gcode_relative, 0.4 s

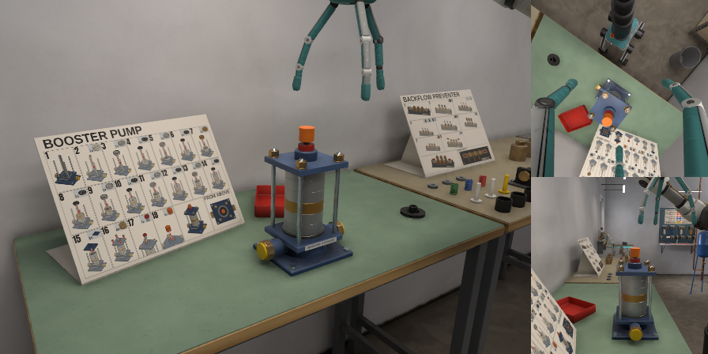R 395 200 371, 0 0 -100, 0 100 0, 175, tips 0 -96 200, 83 48 200, -83 48 200. Camera -149 811 458, 75 -58 -31, -61 -79 1

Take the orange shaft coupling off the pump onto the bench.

G91 G1 X3.2 Y-0.1 Z1.3 A0.1 B0.1 C-7.5 S161.4
M100 (thumb) 0.0 12.0 0.0
M100 (index) -10.0 -6.0 0.0
M100 (middle) 10.0 -6.0 0.0
